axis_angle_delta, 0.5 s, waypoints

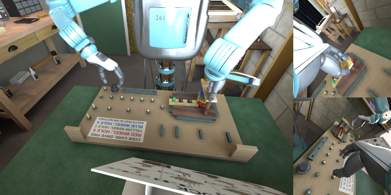R 436 -222 940, 0 0 -100, 18 98 0, 52, tips 15 13 124, 24 80 125, 7 80 125. L 484 176 946, 1 0 -100, 96 -26 1, 27, tips 16 -26 124, 24 -68 125, 6 -69 125. Base. Camera 925 5 1306, -74 -12 -66, -14 99 -3

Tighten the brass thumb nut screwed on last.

right position: 0.0 0.0 0.0; gripper: 5.2; thumb: 0.0 -0.1 0.0; index: 0.0 0.0 0.0; middle: 0.0 0.0 0.0
left position: 0.0 0.1 0.0; rotation: 0.00 0.00 1.00 18.1; gripper: 3.0; thumb: 0.0 0.2 -0.1; index: 0.0 -0.1 0.0; middle: 0.0 -0.1 0.0
base: 0.0 0.0 0.0
